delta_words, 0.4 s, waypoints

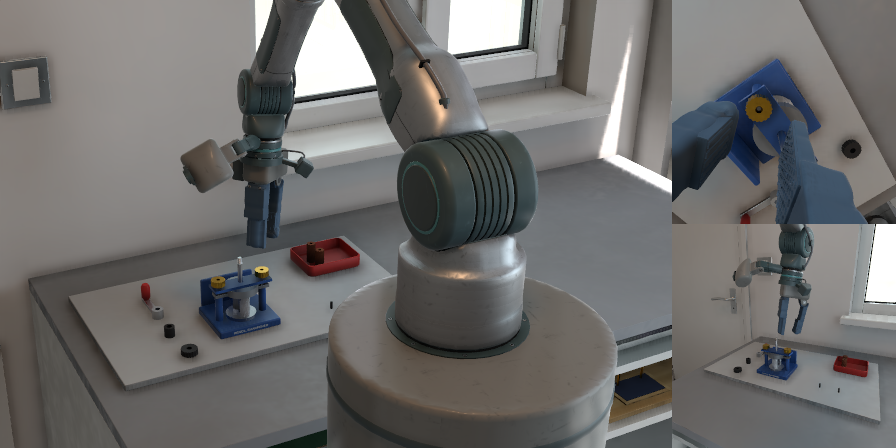R -119 810 1651, -5 99 -14, -37 -14 -92, 32. Base. Camera 977, 1 43 90, 100 -1 0

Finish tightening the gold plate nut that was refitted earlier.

R down 62 away 3 tipaway 0 B500500500
